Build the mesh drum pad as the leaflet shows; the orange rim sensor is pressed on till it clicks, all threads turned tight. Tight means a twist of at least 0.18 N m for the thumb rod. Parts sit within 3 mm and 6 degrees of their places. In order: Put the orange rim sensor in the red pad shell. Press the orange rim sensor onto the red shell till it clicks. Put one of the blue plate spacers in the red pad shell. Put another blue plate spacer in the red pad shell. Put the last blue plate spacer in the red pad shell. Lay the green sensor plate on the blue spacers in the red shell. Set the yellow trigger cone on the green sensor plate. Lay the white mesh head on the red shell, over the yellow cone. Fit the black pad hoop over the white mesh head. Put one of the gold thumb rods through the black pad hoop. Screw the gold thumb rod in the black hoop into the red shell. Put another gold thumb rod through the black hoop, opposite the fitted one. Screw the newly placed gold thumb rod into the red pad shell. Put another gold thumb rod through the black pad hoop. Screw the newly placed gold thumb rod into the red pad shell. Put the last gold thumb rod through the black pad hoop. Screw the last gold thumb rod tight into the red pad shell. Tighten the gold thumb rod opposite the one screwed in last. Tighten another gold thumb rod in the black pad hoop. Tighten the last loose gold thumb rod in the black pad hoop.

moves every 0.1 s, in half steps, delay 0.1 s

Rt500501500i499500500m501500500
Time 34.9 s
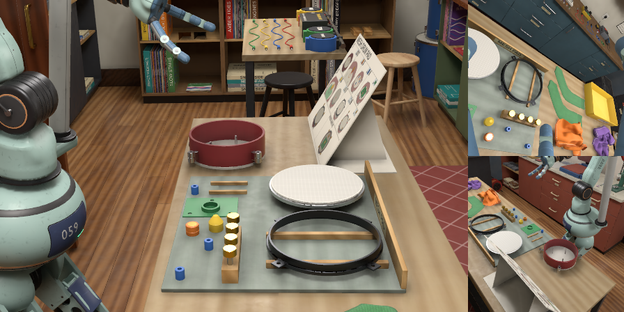C522 R486562583589539477486476404142t500418647i571541647m429541647e347522616

R500504497498500506500t500512500i490494500m510494500
R499510494498502516500
R498522489497504525500t500511499i491495499m509495499
R497538480496504532500t500507499i491495499m509495499
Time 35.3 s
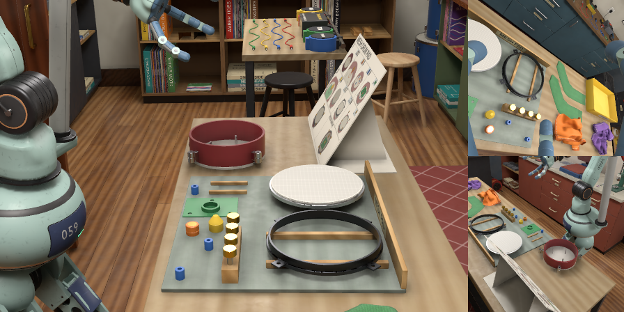C522 R486564582586545476487474404126t500429647i562535647m439535647e348522615

R496552475496504536500t500506500i490495500m510495500
R495560474496504536500t500505500i490494500m510494500
R493568470496504536500t500505500i489494500m511494500
R494574468496504536500t500507500i490494500m510494500
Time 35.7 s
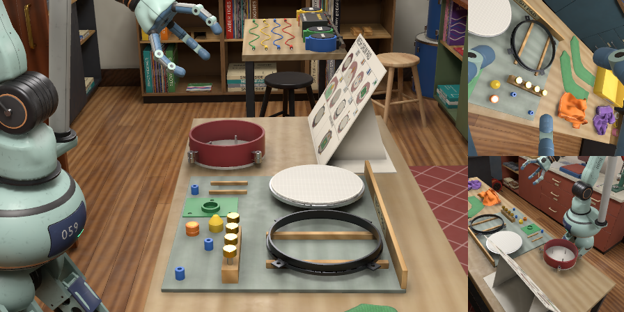C522 R484576577570565472492467406105t500436647i551530647m449530647e356519614

R494580468496504536500t500508500i490494500m510494500
R494588468494504538500t500509500i490494500m510494500
R493594470496504536500t500509500i490494500m510494500
R491596471496504536500t500509500i490494500m510494500
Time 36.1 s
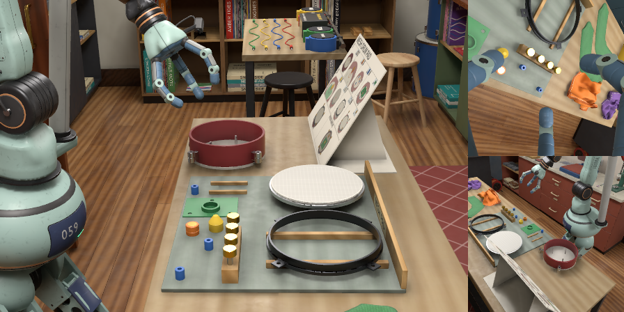C522 R482595570549581467499463407080t500446647i539523647m461523647e370516611

R493600472497504535500t500508500i490494500m510494500
R495602474498504533500t500512500i490494500m510494500
R494606478497502530500t500512500i491495500m509495500
R496606482497502528500t500512500i496497500m504497500
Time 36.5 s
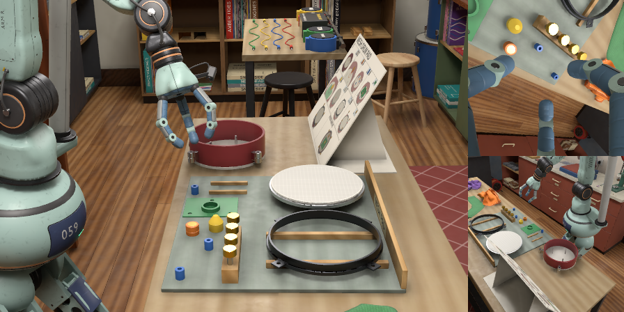C522 R480617564526589464507461408055t500458647i528516647m472516647e390515606

R497604488497502525500t500512500i496498500m504498500
R497606490499502522500t500504499i494496498m506496498
R498592493498502516500t500515494i478487489m522487489
R498570496499500512500t500504499i495497498m505497498
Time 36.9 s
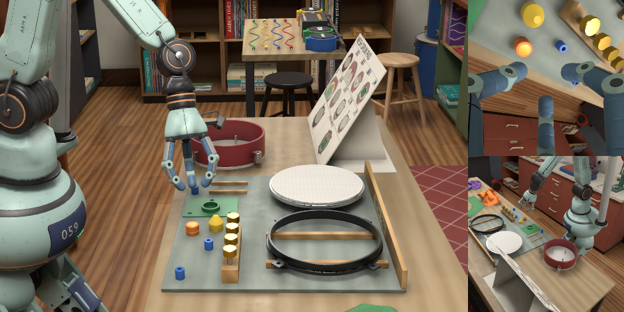C522 R479640561510592462512461409037t500469646i522512646m478512646e412520600

R498542499500500507500t500515495i485492492m515492492
R498516499t500497504i512507506m488507506
hold
R500500500t500493504
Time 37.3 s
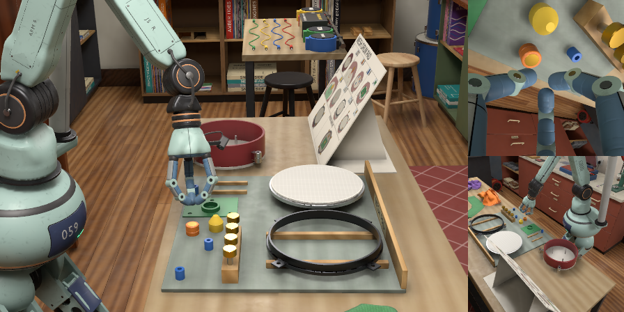C522 R479647560505592461514461409018t500479644i513508643m487508643e421524597

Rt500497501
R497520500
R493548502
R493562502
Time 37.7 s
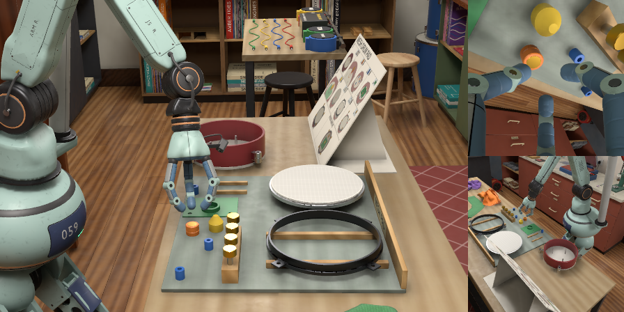C522 R479650560506592461514461409036t500474647i523513647m477513647e422524597

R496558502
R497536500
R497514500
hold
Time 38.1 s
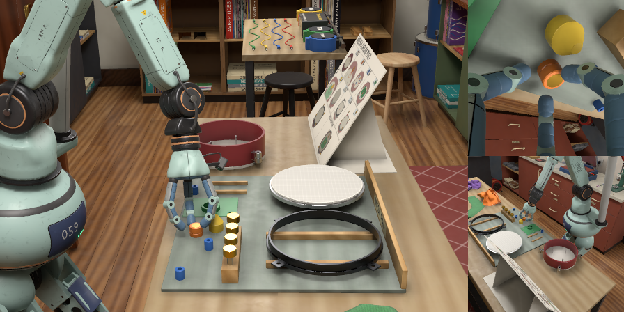C522 R478659561506592461514460409037t500474647i522515646m477513647e430529595

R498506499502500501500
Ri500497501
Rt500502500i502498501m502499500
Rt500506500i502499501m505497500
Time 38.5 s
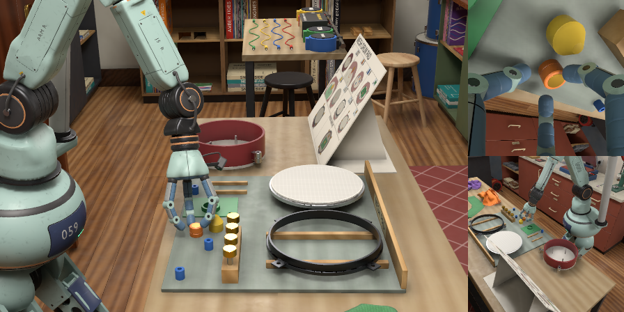C522 R478660561507592461513460409037t500474647i523515646m477513647e430529595

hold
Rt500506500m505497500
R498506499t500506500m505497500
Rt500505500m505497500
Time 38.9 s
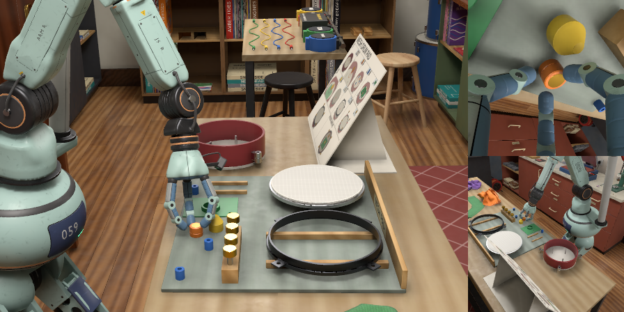C522 R478660561507592461513460409029t500480647i523515646m482510647e430529595

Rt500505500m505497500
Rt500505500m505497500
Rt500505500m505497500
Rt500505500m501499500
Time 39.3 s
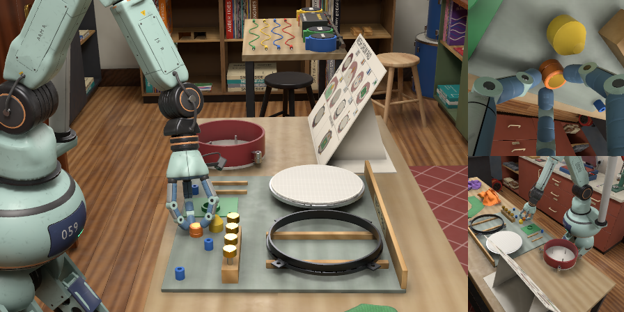C522 R478660561507592461513460409021t500487647i523516646m487507647e430529595

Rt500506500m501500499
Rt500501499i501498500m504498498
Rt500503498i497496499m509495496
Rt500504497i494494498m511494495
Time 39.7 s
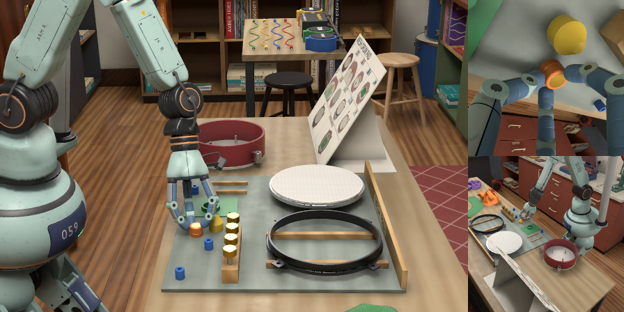C522 R478660561507592461513460409019t500490647i524516646m488507647e430529595

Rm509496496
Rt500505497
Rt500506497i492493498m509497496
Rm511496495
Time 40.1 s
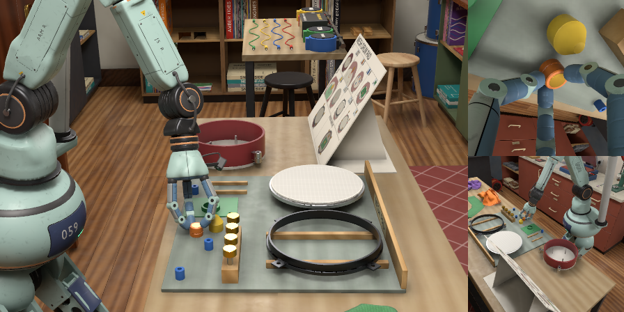C522 R478660561507592461513460409017t500491646i524516645m490505647e430529595

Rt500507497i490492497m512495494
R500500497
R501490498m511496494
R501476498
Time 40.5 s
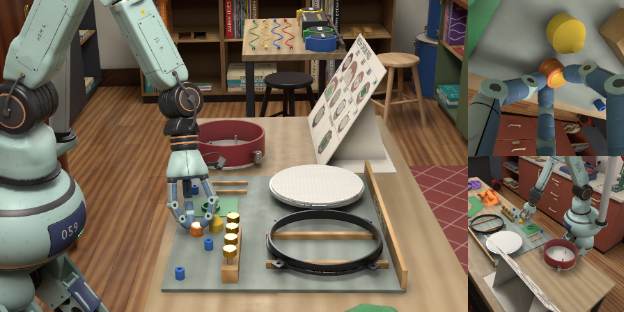C522 R478659560506592461514461409014t500492645i523515646m492505646e430528595

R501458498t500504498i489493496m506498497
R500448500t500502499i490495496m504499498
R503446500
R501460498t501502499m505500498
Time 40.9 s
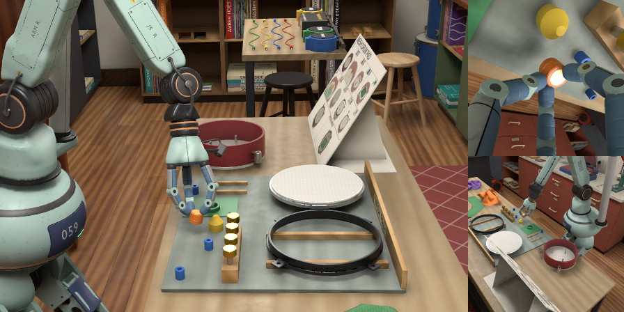C522 R478650560506592461514461409013t500492645i524515647m492505646e424525597

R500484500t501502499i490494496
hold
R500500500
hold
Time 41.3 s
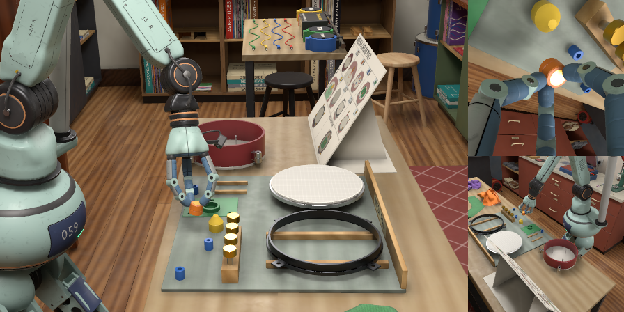C522 R478647560506592462514461409014t500492645i524515646m492505646e420523598

R497508500501500496500
R492520501504500488500t501502499i489494495m504500499
R487532501505500479500
R484542501506500475500
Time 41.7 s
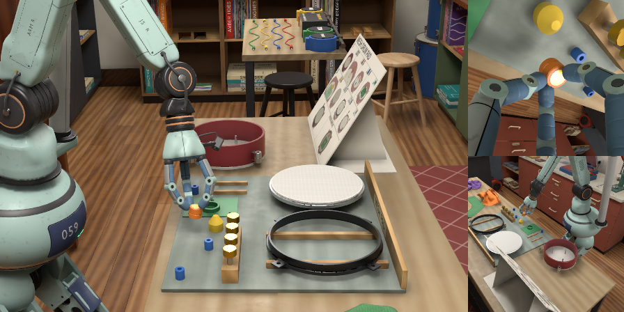C522 R477649560511592463511462408014t500492646i523515646m492505646e420523597

R484544505508500479500
R487538508508500489500
R492526504
R497516500
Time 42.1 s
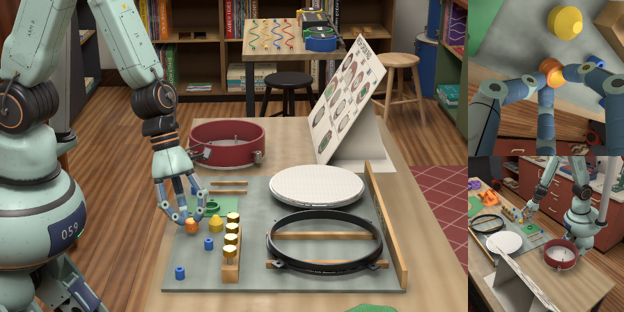C522 R475658561523592468507465406014t500492646i523515646m492505646e421524595

R500510500
hold
hold
Rt501502499i491494496
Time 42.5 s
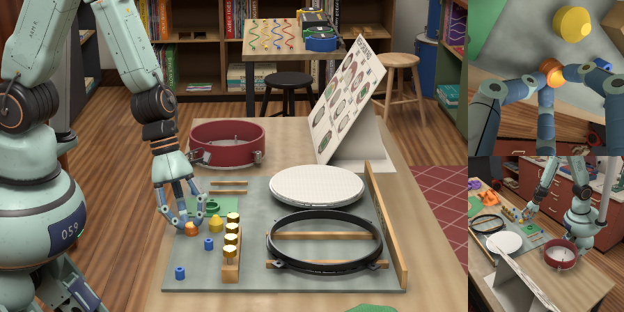C522 R475660561523592467507465407014t500492646i523515646m492505646e423525594

Rt500501499i495497498m502500499
Rt500499500i500501500m499500500
Rt500498500i502501500m498501500
Rt500496500i504502500m496503500
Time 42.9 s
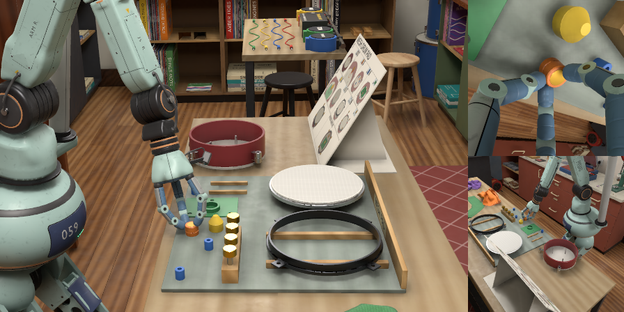C522 R475660561523592467507465407015t500491646i524515646m491504646e423525594

Rt500484501i511506500m486509500
Rt500479501i513506500m482511500
Ri508503500
Ri500499500
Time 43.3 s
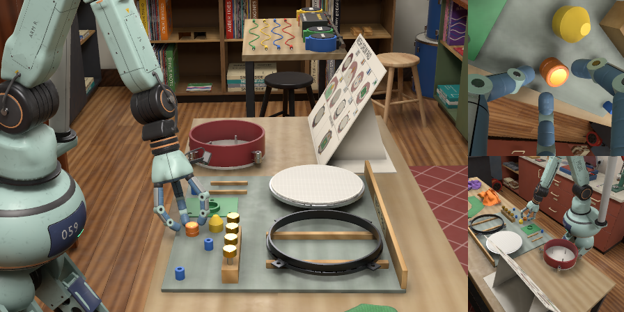C522 R475660561523592467507465407044t500474647i534520647m478513646e423525594

Ri495497500
Ri492496500
Rt500499500
hold
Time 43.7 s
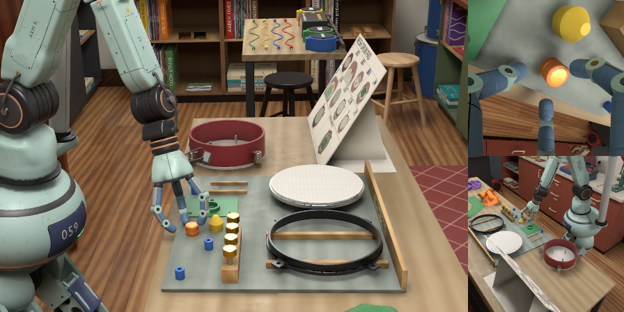C522 R475660561523592467507465407049t500469646i530517647m472516646e423525594

Ri499499500
hold
Rt500499500
R505500496496500505500
R513500492494500515500
R520502493491500523500
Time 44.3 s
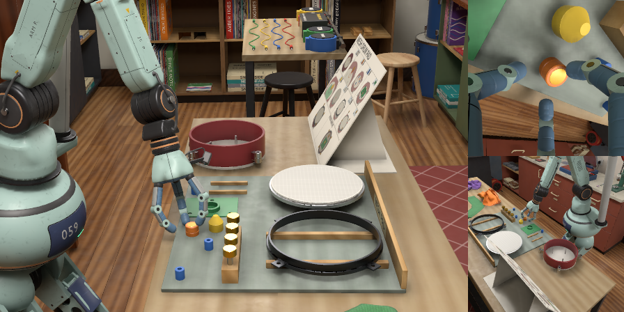C522 R475660561522592466507464407048t500468646i528516647m472516646e424526594

R520506493491500526500
R516504495493500520500t500499501
hold
R502504497t500498501
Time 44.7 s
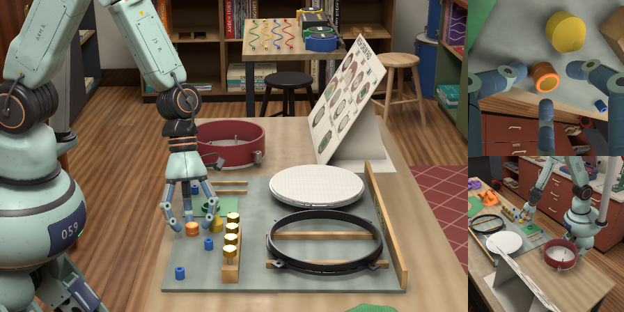C522 R478660560506592462513461409047t500469646i528516647m472516646e430529594

Rt500497501
Rt500498501i499500500
R502506497504500501500t500503501i496498500m504498500
R502508494513500502500
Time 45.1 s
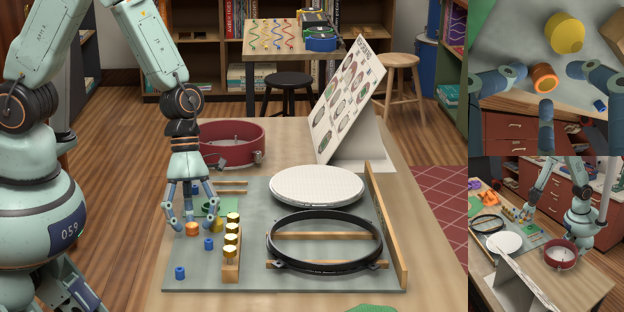C522 R478660560506592462514461409047t500470646i528516647m472516646e430529594

R503506492513500499500t500503501i496497500
R503506492506500499500t500501500m501499500
Rt500505499i494496498m505497498
Rt500508497i490494496m510494496
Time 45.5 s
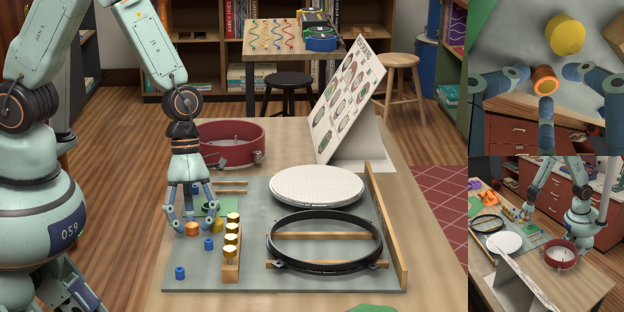C522 R478661560505595470514469406039t500473646i524513646m476514646e430529593

Rt500509497i490494496m511494496
R498500499496500499500t500505499i494497498m506496498
R498500503488500499500t500505499i494497498m506497498
R499500502488502499500
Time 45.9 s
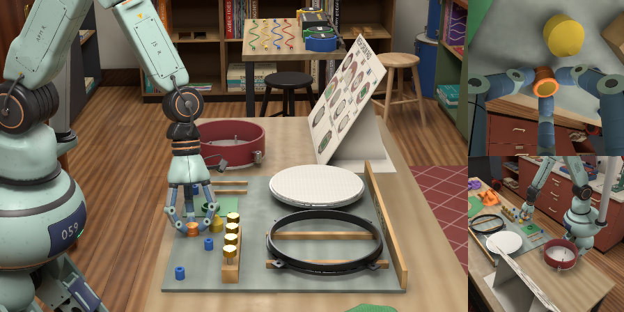C522 R478661559505595468514468406025t500478645i517509644m482510644e430529593

Rt500506498i493497498m507496498
R500500500497500500500
hold
hold
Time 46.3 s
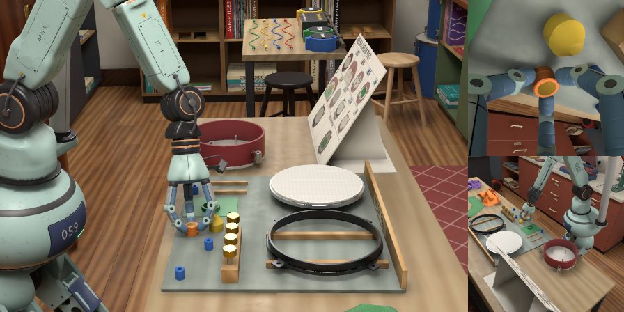C522 R478661559505593463513463408024t500479645i517510645m482511645e431529594

Ri494496497
R501492498m507495497
R501480498
R500464500
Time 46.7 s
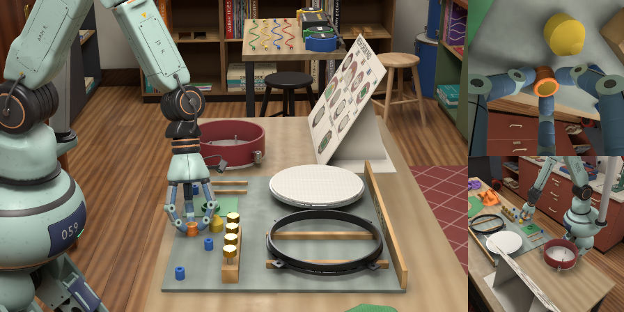C522 R478660559505593463514462408024t500479645i517509645m482511645e431529594

R500454500
R500450500
R500452500
R500470500
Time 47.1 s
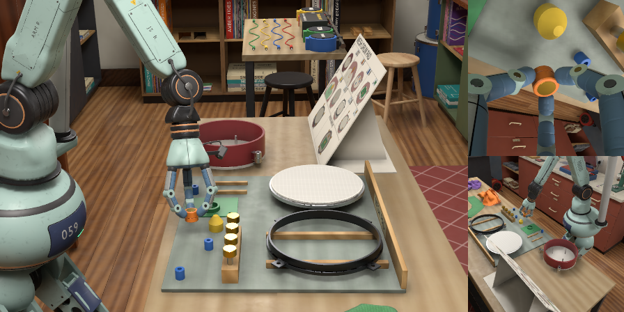C522 R478651559505593463514463408024t500479645i517509645m483510645e424525596

R501490498
hold
hold
R503484510502492497500
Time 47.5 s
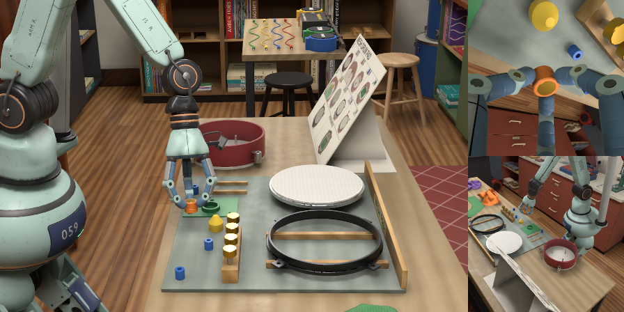C522 R478647559505593463514463408024t500479645i517509645m483510645e421524597

R506470522503482492500
R510464540505474489500
R514466555508470486500
R520472564507470483500
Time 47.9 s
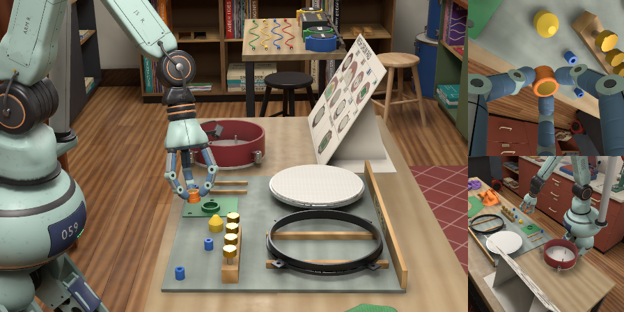C522 R480642564514593467523464409024t500479645i517509645m483510645e414521599

R520480571506470482500
R522484578507470480500
R524486582509470482500
R526488586507468483500t500505498i493498497m506495497
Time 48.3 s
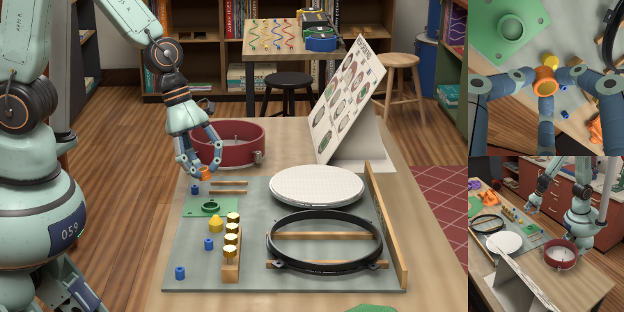C522 R485637580533592476538464415024t500479645i517509645m483510645e405518603

R527492592507468483500
R529494596508468486500
R531498597507468490500
R531500600505470494500
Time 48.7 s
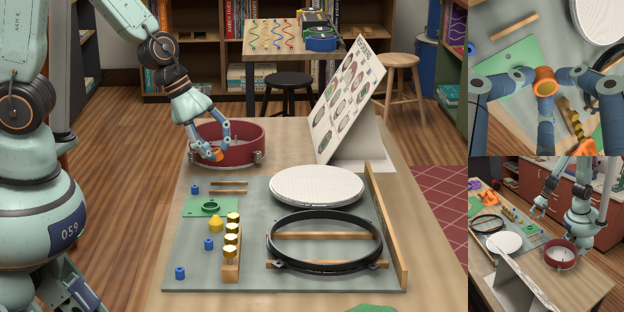C522 R491635599547588490553463424024t500479645i516510645m482510645e402517604

R529502599502470497500
R531502600500470500500
R534504599498470503500
R534506599494472505500
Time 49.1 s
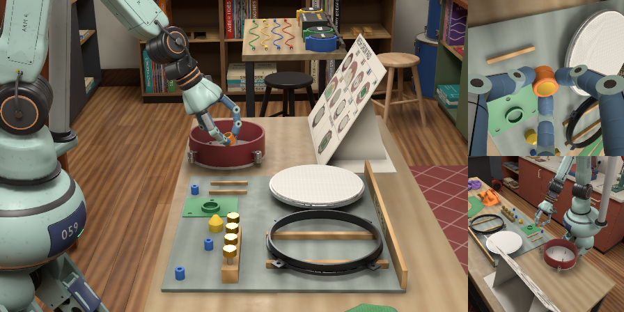C522 R497634621550587502568462437024t500479645i516510644m482510645e407518606

R532508598491472508500
R534510599488472513500i495497498m507496497
R533512596487472515500
R531516592484472515500
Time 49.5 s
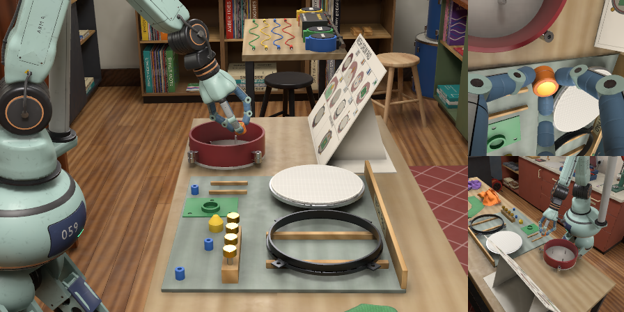C522 R504635642543590505582464455024t500479645i516510645m482510645e419522612

R528518587484472515500
R526522579484472515500
R523526567485474514500
R517528547487478511500
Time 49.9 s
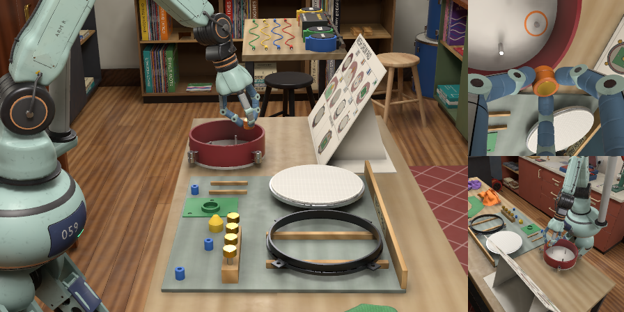C522 R510639661531595501593470478024t500479645i517509645m482510645e431529623

R510524527491482506500
R503514512
hold
hold
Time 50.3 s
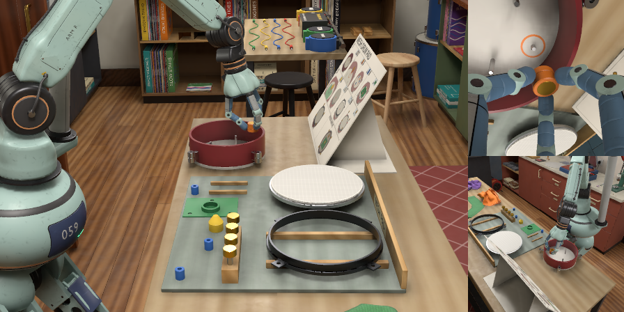C522 R512644669526597497596474492024t500479645i517509645m482510645e438535629

hold
R497516500501498496500
R495534504500496493500
R494544505498498493500
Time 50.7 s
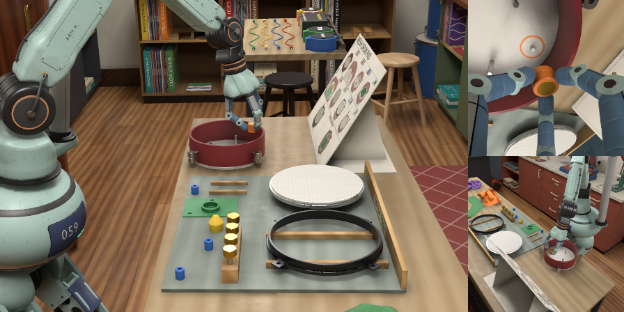C522 R512645669527596498596473492024t500479645i517509645m482510645e438535629

R495546504499498494500
R496542502
R497534500
R500524500
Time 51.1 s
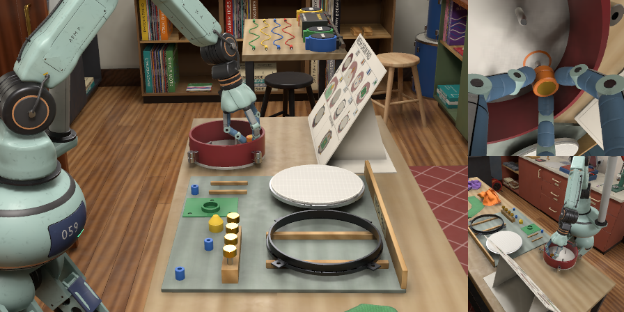C522 R511655669531595498595469494024t500479645i517509645m482510645e441538632

R500518500
R500512500
R500506500
hold
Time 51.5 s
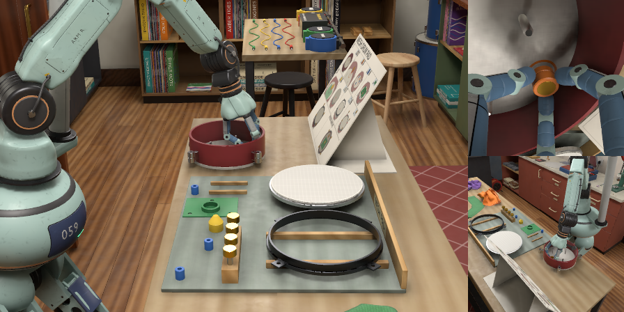C522 R511659670531595498595469494024t500479645i517509645m482510645e442540633

Ri494496497
hold
Rm507496496
Rt500504498i496497498m506497497
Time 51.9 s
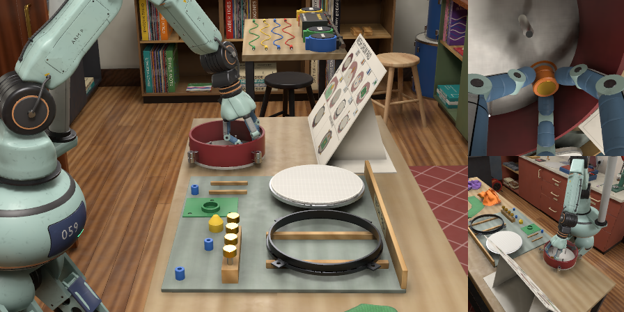C522 R511659670532595498595468494024t500479645i517509645m482510645e443540633

Rt500501499i498499499m502499499
Rt500499500i501501500m499501500
R500488500t500498500i501501500m498501500
R501474498498500499500t500499500
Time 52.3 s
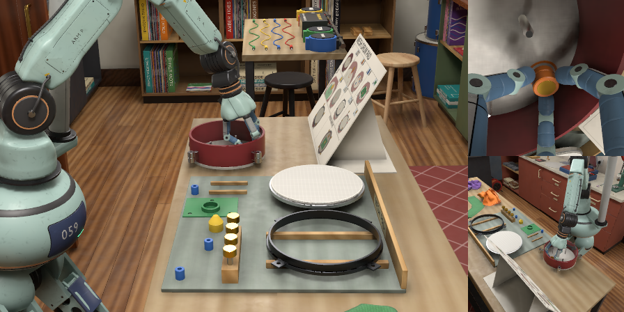C522 R511659670532595498595468494025t500478645i518509645m482510644e443540633

R503468500499502494500
R503470500498504489500
R503480500500502490500m499501501
hold
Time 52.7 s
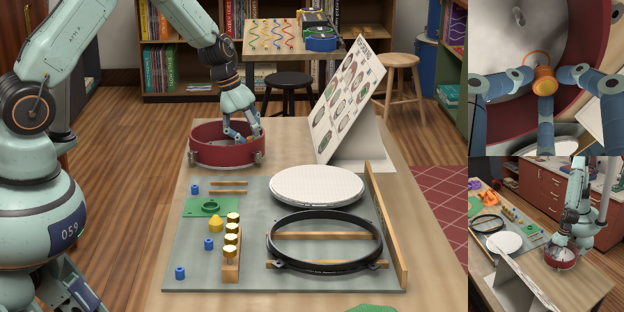C522 R512653669536593497593464493028t500477645i518510645m481511644e439537632

Rt500499501i502502501m499501501
Rt500498501i503502501m498501501
Rt500502501i499500501m502499501
Rt500503501i498499501m502499501
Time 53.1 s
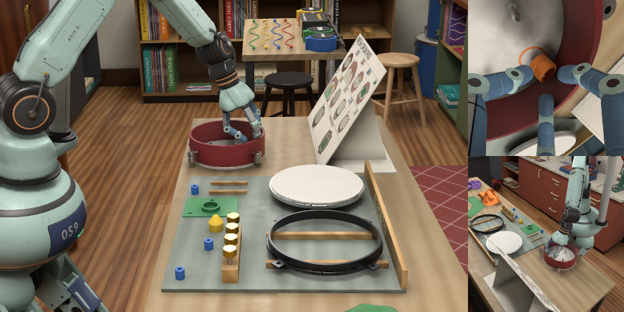C522 R512652669537593497592462493031t500476646i520511646m479512646e439536632

Rt500504501
Rt500504500i497498500m503498500
Rt500505500i496498500m504498500
Rt500506500m504498500
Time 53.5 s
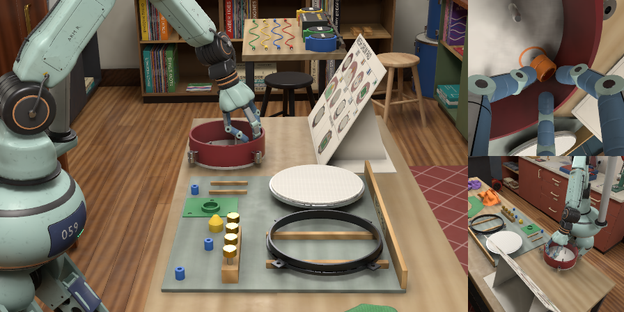C522 R512652669537593497592462493024t500481647i517510646m482510646e439536632

Rt500505500i496498500m504498500
Rt500505500i496498500m504498500
Rt500505500i496498500m504498500
Ri496498500m504498500
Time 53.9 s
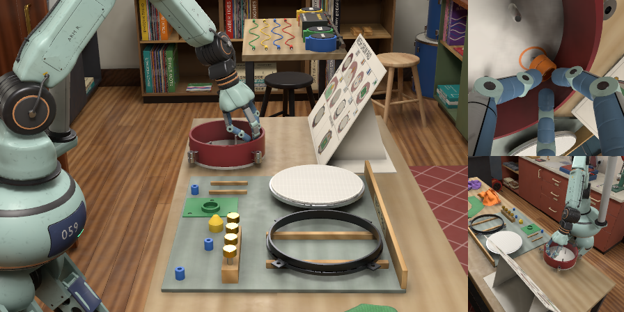C522 R512652669537593497592462493013t500487647i513507646m487508646e439536632

Ri496498500m504497500
R500502500t500503499i497498499m503498499
R500508500t500506497i493496496m507495496
R498512499t500499500i499499500m501499500
